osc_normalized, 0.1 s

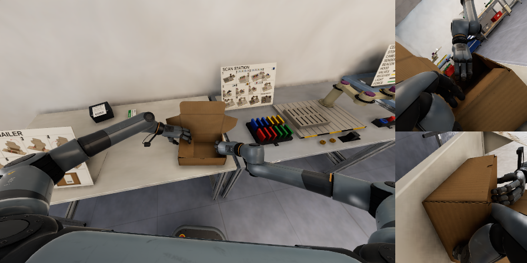R 550 -109 36, 69 0 -72, -1 100 -1, 4, tips 18 41 122, 25 60 122, 6 61 123, -14 62 121. L 545 115 76, 14 -33 -93, -3 94 -34, 57, tips 17 -11 124, 27 -85 124, 6 -83 125, -16 -82 121. Base. Head 4 50. Camera 126 6 665, 65 4 -76, 6 -100 0

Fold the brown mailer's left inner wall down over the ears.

[0.000, 0.000, 0.000, 0.000, 0.000, 0.000, 1.00, 0.000, 0.000, 0.000, 0.000, 0.000, 0.000, 0.000, 0.000, 0.000, 0.000, 0.000, 0.000, -0.025, -0.002, -0.026, 0.057, -0.025, 0.024, -0.11, 0.000, -0.007, 0.000, 0.000, 0.000, 0.000, 0.000, -0.029, 0.000, 0.001, 0.013, 0.000, 0.000, 0.000, 0.000, 0.000, 0.000]
